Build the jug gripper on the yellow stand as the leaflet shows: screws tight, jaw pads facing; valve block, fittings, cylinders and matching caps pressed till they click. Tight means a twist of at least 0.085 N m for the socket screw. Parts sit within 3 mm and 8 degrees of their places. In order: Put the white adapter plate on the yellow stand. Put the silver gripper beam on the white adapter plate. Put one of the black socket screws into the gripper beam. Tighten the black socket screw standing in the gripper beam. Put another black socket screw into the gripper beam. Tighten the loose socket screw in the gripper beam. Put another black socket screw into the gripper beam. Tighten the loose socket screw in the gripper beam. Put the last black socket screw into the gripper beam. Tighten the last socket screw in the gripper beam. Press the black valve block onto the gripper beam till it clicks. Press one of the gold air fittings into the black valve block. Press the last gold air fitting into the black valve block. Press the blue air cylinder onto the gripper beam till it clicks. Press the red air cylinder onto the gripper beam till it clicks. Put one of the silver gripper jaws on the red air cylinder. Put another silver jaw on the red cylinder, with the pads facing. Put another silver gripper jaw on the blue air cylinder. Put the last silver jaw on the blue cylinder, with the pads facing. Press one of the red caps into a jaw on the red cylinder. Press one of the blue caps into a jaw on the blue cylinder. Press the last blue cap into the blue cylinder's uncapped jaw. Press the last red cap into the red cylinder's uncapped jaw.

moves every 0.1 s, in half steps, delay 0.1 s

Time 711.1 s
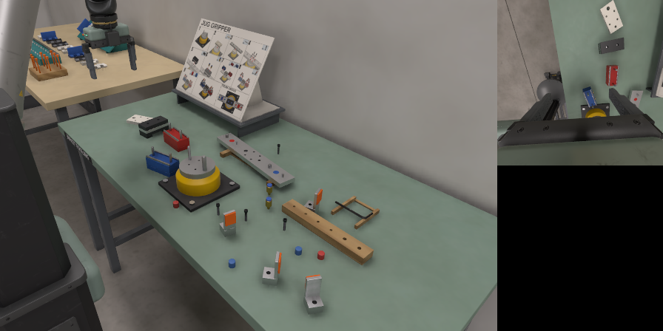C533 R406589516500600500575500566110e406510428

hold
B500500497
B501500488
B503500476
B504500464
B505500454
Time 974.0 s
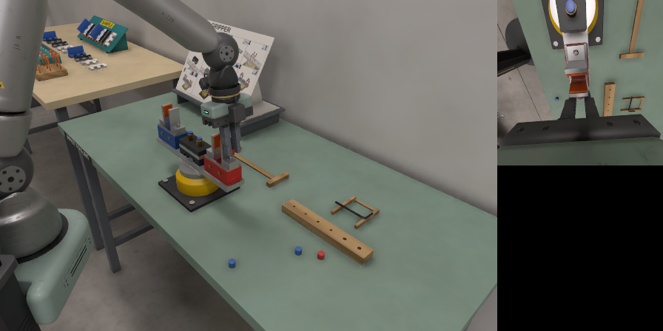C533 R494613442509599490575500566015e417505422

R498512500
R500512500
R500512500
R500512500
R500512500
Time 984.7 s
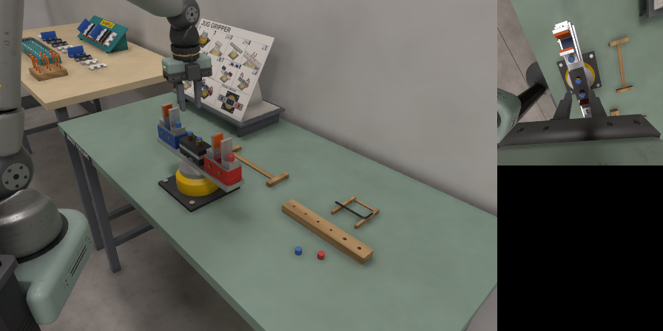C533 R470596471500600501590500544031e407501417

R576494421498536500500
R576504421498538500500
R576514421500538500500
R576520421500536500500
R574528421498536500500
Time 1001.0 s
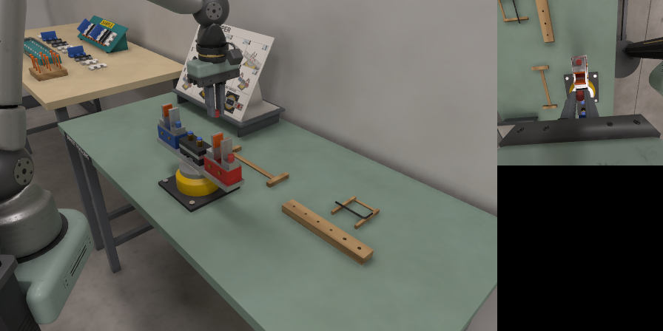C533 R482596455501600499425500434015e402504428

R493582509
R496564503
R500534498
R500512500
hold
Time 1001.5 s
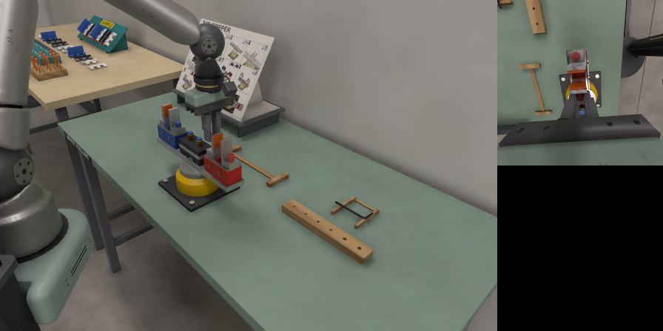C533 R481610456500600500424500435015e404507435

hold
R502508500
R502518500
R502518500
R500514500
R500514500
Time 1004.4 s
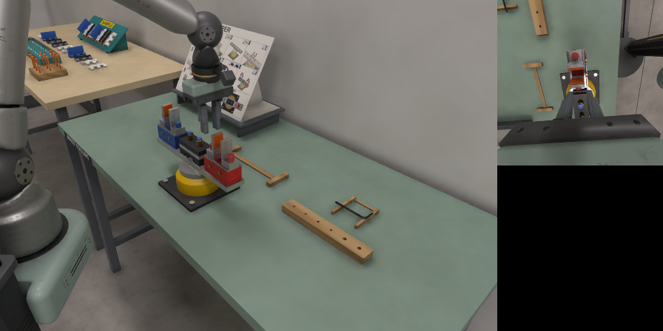C533 R479599455501600500425500434025e400503428

R455426470
R455444470
R462462473
R480482485
hold
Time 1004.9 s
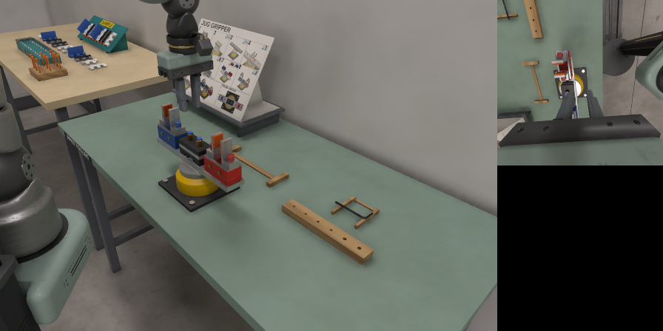C533 R469585448501600500424501435025e397497402

hold
hold
hold
hold
hold
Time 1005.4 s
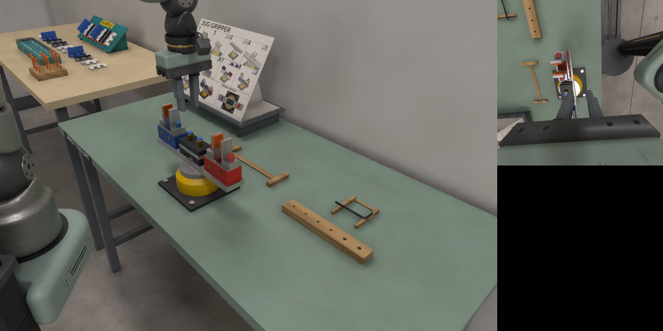C533 R469586448500600500424500434025e396497403

hold
hold
hold
hold
hold
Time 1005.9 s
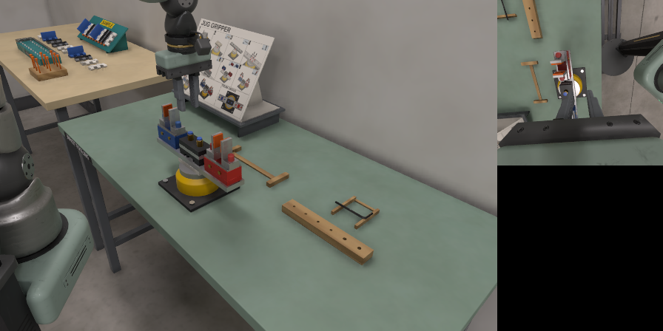C533 R469586448500600500424500434025e396497403

done
